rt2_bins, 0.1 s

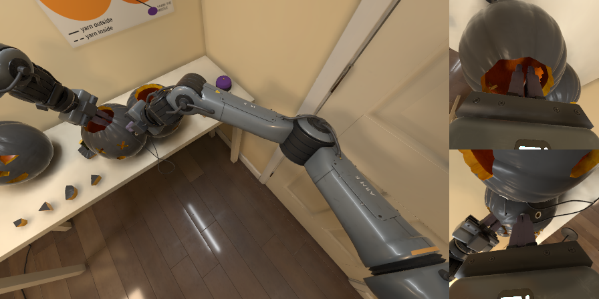R 613 201 160, 34 71 -62, -42 -47 -77, 1. L 663 287 147, 14 -27 -95, 87 -42 25, 10. Base. Camera 222 -15 630, 45 -11 -89, -24 -97 0

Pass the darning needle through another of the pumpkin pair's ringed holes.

0 128 128 128 128 128 128 255 129 127 125 128 131 128 228 128 128 128
